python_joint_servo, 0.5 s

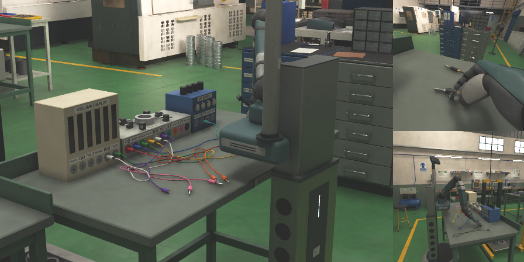R joints 50 44 124 -42 47, 440 -404 16, 59 -3 -80, 7 -99 9, 4, tips 17 33 124, 16 60 126, 7 45 64. Torso joints 665. Base. Camera -1111 1775 767, 62 -73 -28, -76 -65 0
arm.servo_j([0.878, 0.776, 2.165, -0.741, 0.814])
arm.gripper.move(0.004)
arm.move_thumb(0.017, 0.033, 0.124)
arm.move_index(0.016, 0.060, 0.126)
arm.move_middle(0.007, 0.045, 0.064)
torso.move(0.665)
base.move(0.000, 0.000, 0.000)

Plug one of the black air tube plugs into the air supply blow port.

arm.servo_j([0.881, 0.678, 2.197, -0.675, 0.813])
arm.gripper.move(0.016)
arm.move_thumb(0.015, 0.025, 0.124)
arm.move_index(0.015, 0.069, 0.126)
arm.move_middle(0.007, 0.044, 0.069)
